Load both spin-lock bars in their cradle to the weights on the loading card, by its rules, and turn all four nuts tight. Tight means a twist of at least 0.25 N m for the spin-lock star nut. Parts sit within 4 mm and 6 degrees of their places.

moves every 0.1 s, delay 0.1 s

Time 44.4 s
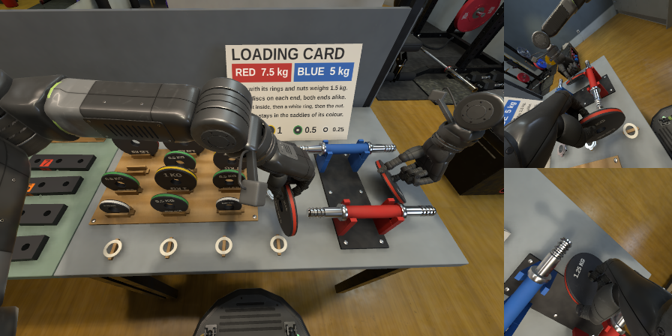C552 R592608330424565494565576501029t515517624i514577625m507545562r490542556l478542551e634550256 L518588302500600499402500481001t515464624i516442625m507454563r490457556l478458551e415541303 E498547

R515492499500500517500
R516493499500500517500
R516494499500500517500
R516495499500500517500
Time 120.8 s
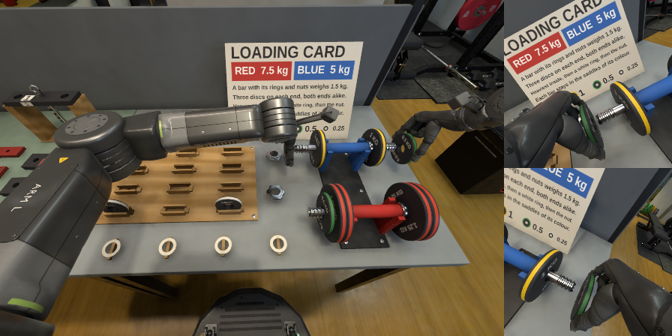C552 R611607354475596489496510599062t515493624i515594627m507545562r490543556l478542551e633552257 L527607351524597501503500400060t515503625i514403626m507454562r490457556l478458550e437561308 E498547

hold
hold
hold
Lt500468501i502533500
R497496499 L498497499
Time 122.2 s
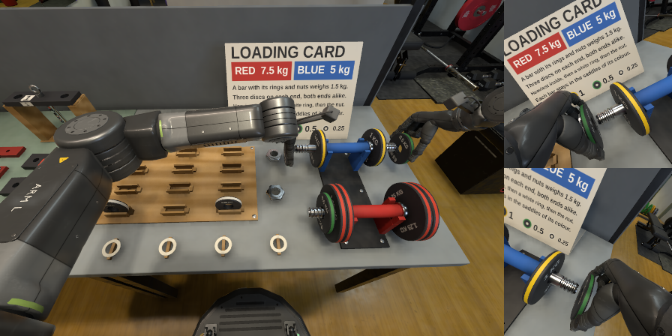C552 R609606354475596489496510599061t515493624i515594627m507545562r490543556l478542551e633551257 L527606351524597501503500400060t514503625i515403626m507454562r490457556l478458550e438561308 E498547

R494494500 L504494499
R494494499 L505497499
R494496499 L505497499
R493496499 L505497499t502468502
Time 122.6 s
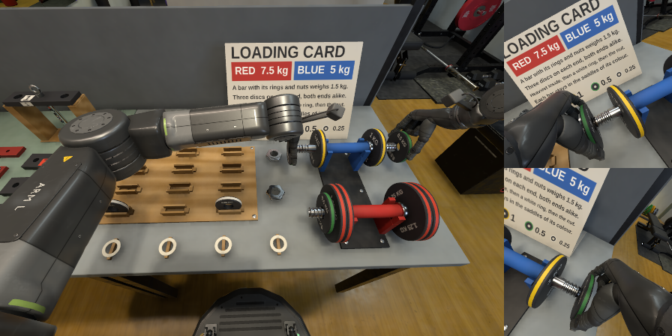C552 R607605354476596489496510599061t515493624i515594627m507545562r490543556l478542551e633551258 L530605351524597501503500400060t514503625i515403626m507454562r490457556l478458550e440561308 E498547

R493497499 L505497499
R493496498 L504497499
R493497498 L502497498
R493496498
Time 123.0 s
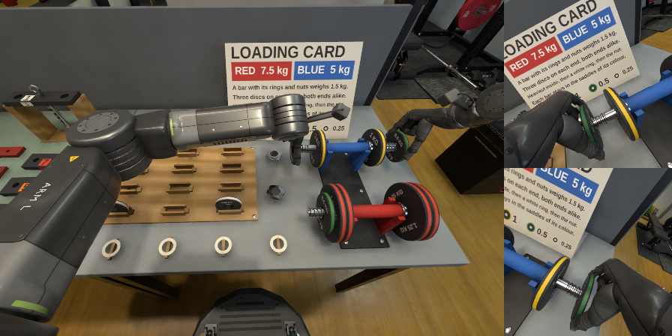C552 R605605354475596489496510599061t515493624i515594627m507545562r490543556l478542551e632551258 L532605351524597501503500400060t514504625i515403626m507454562r490457556l478458550e442561308 E498547

hold
hold
hold
R494496498 L504497499
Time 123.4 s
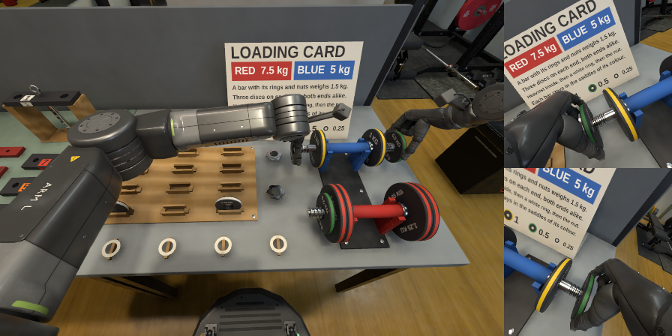C552 R604605354476596489496510599061t515493624i515594627m507545562r490543556l478542551e633551258 L532605350524597501503500400060t514503625i515403626m507454562r490457556l478458550e442561308 E498547

R488495498 L510497499
R480495498 L518496499e521496499
R476494497 L521496499t503468502e524496498
R474494497 L522496499e526497498
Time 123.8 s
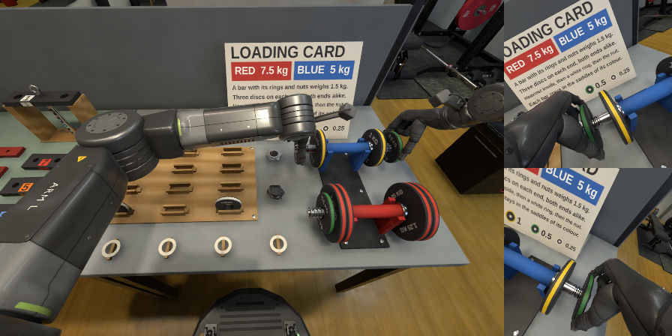C552 R598605354475596489496510599061t514493624i515594627m507545562r490543556l478542551e632551259 L538606351524597500503500400060t514503625i515403626m507454562r490457556l478458550e448560308 E498547

R476495497 L520496498e524499498
R482494498 L514496498e518499498
R489494498 L508496499e512499498
R494495498 L503496498e507499499
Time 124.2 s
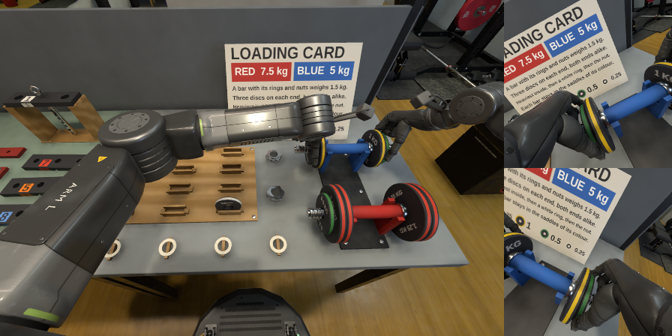C552 R592605353476596489497510599061t514493624i514594627m507545562r490543556l478542551e631551260 L544606351524597500503500400060t514503625i514403626m507454562r490457556l478458550e455560307 E498547

R495496498t504530502i501482502 L501498498t503477502i502525502e504499499
R497496499t502510502i501494501 L500498498t502492502i501508502
R498496499t501499500i501500500 L498498498t502500500i501499500
R499497499t501499500i501501500 Lt502501500i501499500
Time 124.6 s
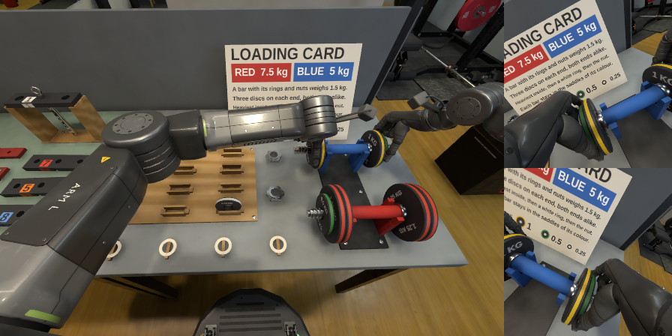C552 R591605354475596490497510599062t513492624i513594627m507545562r490543556l478542551e632551261 L544606351524597501503500400061t512504625i514401626m507454562r490457556l478458550e455560308 E498547

Rt501498500i501503499 Lt502502500i501499500
Rt501498500i501504499 Li500499500
Rt501497499 Lt501503499i500498499
Ri501504499 Li500498499
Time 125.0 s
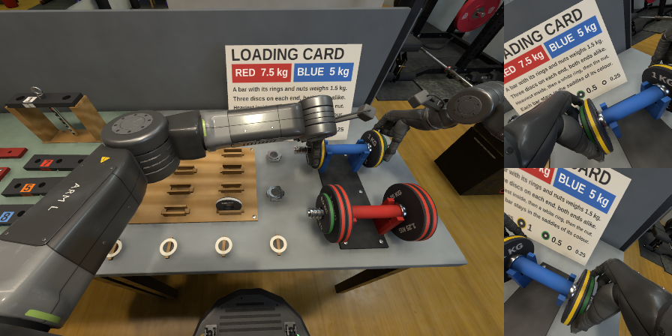C552 R591605354475596490497510599065t513490624i514595627m507545562r490543556l478542551e632551261 L544606352524597501503500400064t513505625i514399625m507454562r490457556l478458550e455560308 E498547

Rt500499500i500505499 Lt502503499
hold
Ri500505499 Li501499500
Lt502501500i501499500
